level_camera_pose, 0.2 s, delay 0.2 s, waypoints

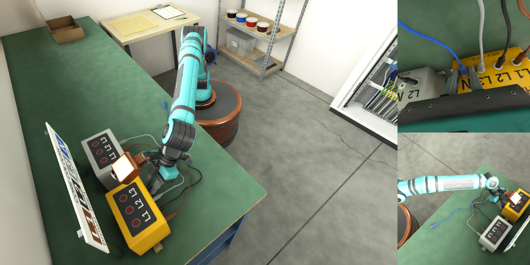R -169 641 295, -48 80 -36, 60 -1 -80, 23. Camera 695, -1 77 64, 100 1 0
R458660324452580464560499420023

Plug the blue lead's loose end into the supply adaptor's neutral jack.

R464650335447581474545500411023
